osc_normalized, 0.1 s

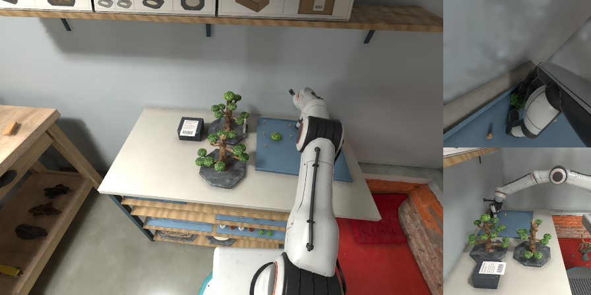R 860 -298 7, 11 4 -99, 34 -94 0, 29, tips 22 31 156, 23 102 158, 9 62 106, -14 57 94, -31 55 85. Base. Camera 20 158 786, 65 2 -76, 3 -100 0

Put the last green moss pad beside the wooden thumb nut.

[0.000, 0.000, 0.000, 0.000, 0.000, 0.000, 0.65, 0.006, 0.013, 0.000, 0.006, -0.012, 0.000, 0.000, 0.000, 0.000, 0.000, 0.000, 0.000, 0.000, 0.000, 0.000, 0.000, 0.000, 0.000]
